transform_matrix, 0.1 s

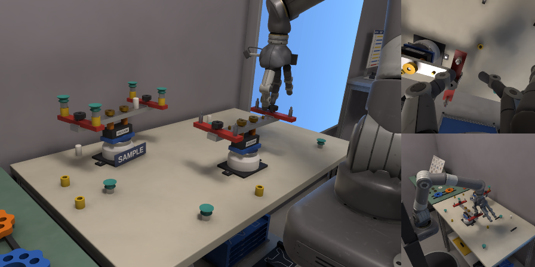R 483 -270 174, 0 0 -100, 27 -96 0, 48, tips 0 -38 177, 30 124 157, 0 33 178, -30 124 157. Base. Camera -73 634 428, 64 -68 -34, -71 -70 6
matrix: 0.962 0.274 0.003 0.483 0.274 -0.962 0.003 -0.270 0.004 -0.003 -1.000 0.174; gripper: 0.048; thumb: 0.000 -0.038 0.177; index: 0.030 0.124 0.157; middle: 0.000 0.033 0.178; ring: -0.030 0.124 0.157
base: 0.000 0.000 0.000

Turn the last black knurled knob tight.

matrix: 0.960 0.279 0.003 0.476 0.279 -0.960 0.000 -0.286 0.003 0.001 -1.000 0.173; gripper: 0.040; thumb: 0.000 -0.031 0.175; index: 0.030 0.124 0.158
